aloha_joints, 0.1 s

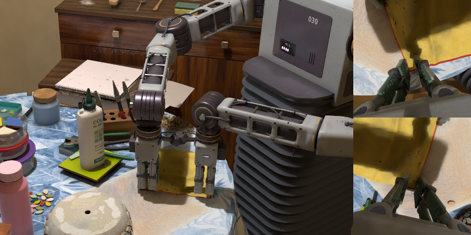R joints 78 7 -85 58 78 -87 -85, 662 27 791, 0 -1 -100, 68 73 -1, 22. L joints 73 40 -83 101 76 -88 18, 547 129 794, 0 0 -100, -68 -74 0, 22. Torso joints 255. Camera 1283 1019 1659, -50 -71 -50, -82 56 3
[1.270, 0.701, -1.448, 1.769, 1.325, -1.544, 0.315, 0.19, 1.360, 0.116, -1.491, 1.021, 1.358, -1.514, -1.488, 0.20, 0.255]

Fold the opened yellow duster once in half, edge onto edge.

[1.258, 0.701, -1.456, 1.765, 1.312, -1.529, 0.313, 0.19, 1.360, 0.117, -1.518, 1.016, 1.374, -1.483, -1.493, 0.20, 0.255]
